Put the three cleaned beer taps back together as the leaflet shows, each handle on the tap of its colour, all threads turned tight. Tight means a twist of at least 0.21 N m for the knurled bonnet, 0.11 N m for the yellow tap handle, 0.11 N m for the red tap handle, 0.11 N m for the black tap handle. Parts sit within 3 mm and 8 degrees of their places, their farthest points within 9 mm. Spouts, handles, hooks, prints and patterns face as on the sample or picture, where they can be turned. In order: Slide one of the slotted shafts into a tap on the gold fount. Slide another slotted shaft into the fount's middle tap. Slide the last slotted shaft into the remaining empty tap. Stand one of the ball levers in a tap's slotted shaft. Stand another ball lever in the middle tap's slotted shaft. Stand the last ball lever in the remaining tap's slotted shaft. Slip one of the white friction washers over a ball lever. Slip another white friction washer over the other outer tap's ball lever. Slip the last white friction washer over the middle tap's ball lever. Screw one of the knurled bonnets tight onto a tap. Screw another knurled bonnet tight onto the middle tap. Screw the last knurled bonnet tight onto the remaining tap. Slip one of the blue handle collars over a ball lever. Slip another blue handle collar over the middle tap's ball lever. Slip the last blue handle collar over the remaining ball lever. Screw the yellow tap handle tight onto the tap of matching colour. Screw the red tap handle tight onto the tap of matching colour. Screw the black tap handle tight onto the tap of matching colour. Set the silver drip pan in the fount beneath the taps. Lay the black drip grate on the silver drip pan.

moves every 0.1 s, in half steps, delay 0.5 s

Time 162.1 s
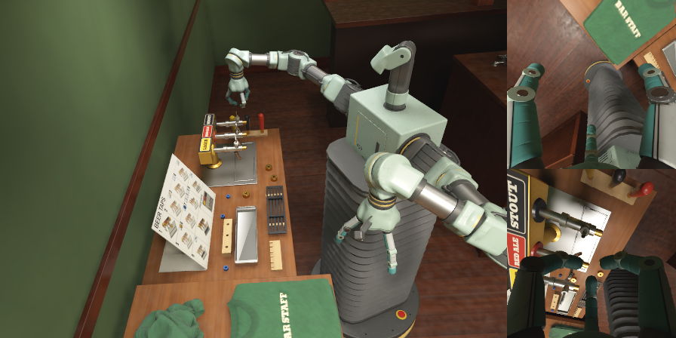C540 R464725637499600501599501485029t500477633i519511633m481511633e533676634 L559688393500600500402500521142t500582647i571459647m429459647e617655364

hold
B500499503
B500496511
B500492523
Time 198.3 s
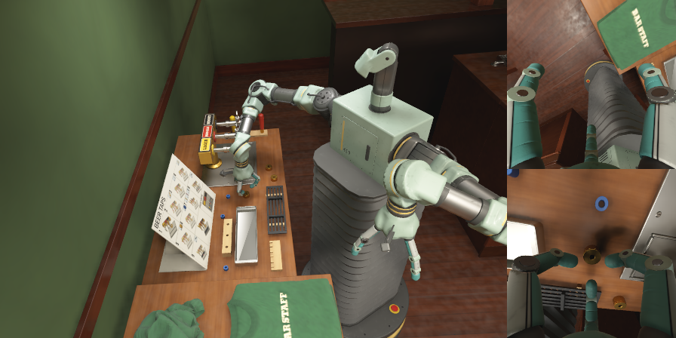C540 R465790554500600500533500594043t500470632i525515632m474515632e490697610 L567688387500600500400500503142t500582647i571459647m429459647e630656369

hold
hold
R502498500t500505500i497498500m503498500
Rt500506500i496498500
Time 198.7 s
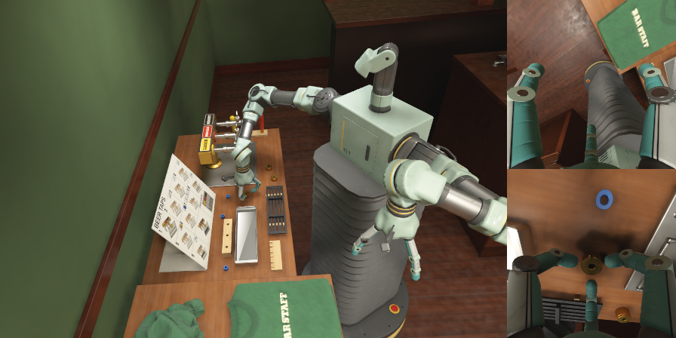C540 R465797554500600500533500595043t500470632i525515632m474515632e490700609 L567688387500600500400500503142t500582647i571459647m429459647e630656369

Ri496498500m504498500
Rt500503500i496498500m504498500
Rt500503500i496497500
Ri496497500m504498500
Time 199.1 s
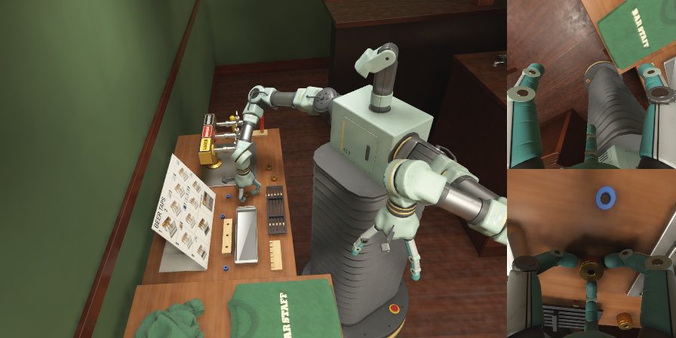C540 R465800555500600500533500595043t500470632i525515632m474515632e490702608 L567688387500600500400500503142t500582647i571459647m429459647e630656369

Rt500497500i501500500m504498501
Rt500497500m504498501
Rt500502499i496498498m501499499
Rt500506498i491495496m505497496
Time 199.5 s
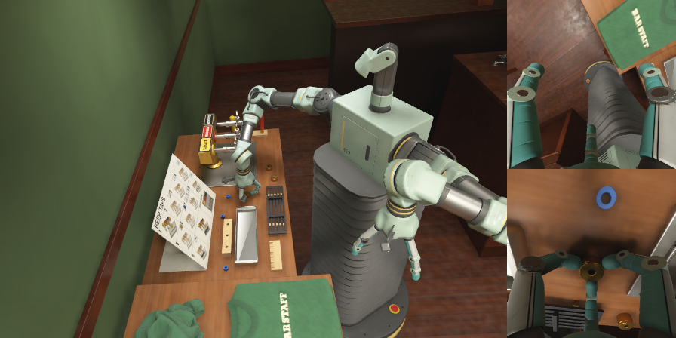C540 R465800554500600500533500595033t500476632i521513633m479512632e490702608 L567688387500600500400500503142t500582647i571459647m429459647e630656369

Ri492495496
Rt500505498i493495496m506497496
Ri493495496
Rt500505497
